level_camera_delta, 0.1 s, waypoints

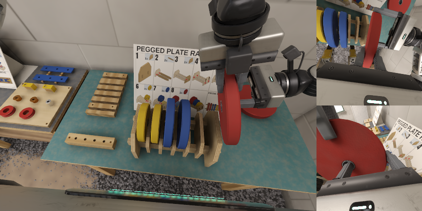R 190 308 260, -94 31 12, 12 -1 99, 89. L 157 230 207, 31 95 -4, 94 -31 -13, 26. Base. Head 4 56. Camera 588, 0 83 56, 100 0 0

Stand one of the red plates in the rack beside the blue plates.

R500499499498500501511 L499500499500500500474 B500500500 E500499
